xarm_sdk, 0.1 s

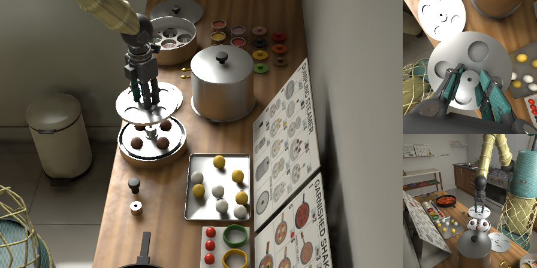R 737 -186 196, 0 0 -100, 49 -87 0, 35. Camera 621 -1546 1348, 14 70 -70, 97 -24 -5
arm.set_servo_cartesian([736.7, -185.9, 196.0, -179.8, 0.1, 29.1])
arm.set_gripper_position(267)

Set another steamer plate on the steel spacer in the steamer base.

arm.set_servo_cartesian([737.1, -186.2, 182.8, -179.8, 0.1, 28.7])
arm.set_gripper_position(193)
